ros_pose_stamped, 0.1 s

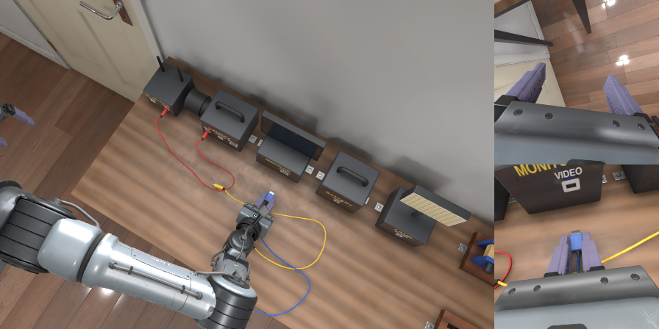R 342 -562 898, 82 -13 -56, -16 -99 0, 20. L 253 206 983, 4 -33 -94, -79 57 -23, 94. Base. Camera 90 -600 2110, 26 11 -96, 36 -93 -1
right_pose: {position: {x: 0.3419, y: -0.5620, z: 0.8983}, orientation: {x: 0.879, y: -0.069, z: 0.470, w: 0.037}}
right_gripper: {position: 0.0200}
left_pose: {position: {x: 0.2526, y: 0.2058, z: 0.9826}, orientation: {x: 0.436, y: -0.884, z: 0.157, w: 0.055}}
left_gripper: {position: 0.0940}
base: {forward: 0.0000, left: 0.0000, turn_left: 0.000}

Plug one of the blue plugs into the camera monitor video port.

right_pose: {position: {x: 0.3419, y: -0.5621, z: 0.8944}, orientation: {x: 0.881, y: -0.068, z: 0.467, w: 0.039}}
right_gripper: {position: 0.0109}
left_pose: {position: {x: 0.2526, y: 0.2062, z: 0.9829}, orientation: {x: 0.436, y: -0.884, z: 0.157, w: 0.055}}
